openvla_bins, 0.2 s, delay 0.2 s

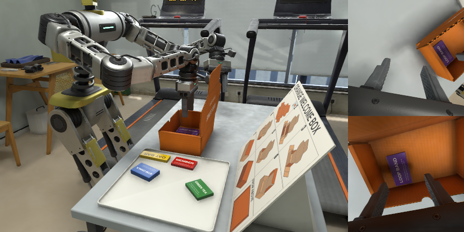R 54 -21 984, 1 93 37, -34 35 -87, 66. L 188 -115 1097, 2 100 -5, -93 0 -38, 56. Base. Camera 1219, -1 -93 -38

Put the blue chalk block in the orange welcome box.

107 139 101 128 135 132 153 128 128 128 128 128 128 131 128 128 128
